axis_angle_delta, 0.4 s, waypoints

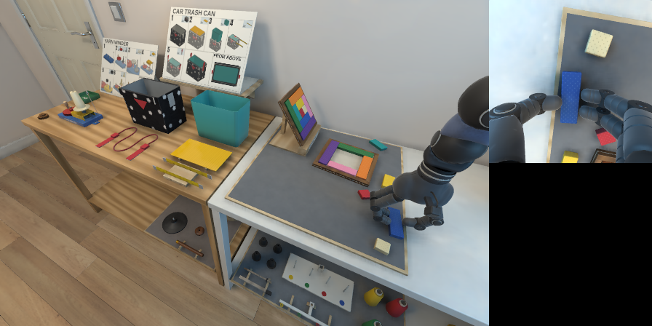R 590 -246 20, 1 0 -100, 4 100 0, 28, tips 0 -25 158, 15 26 160, -15 26 160. Base. Camera 134 24 529, 70 26 -66, 35 -94 -1

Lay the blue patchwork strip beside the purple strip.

position: 0.0 0.0 -0.1; gripper: 2.4; thumb: 0.0 -0.1 0.0; index: 0.0 -0.2 0.1; middle: 0.0 -0.3 0.0
base: 0.0 0.0 0.0
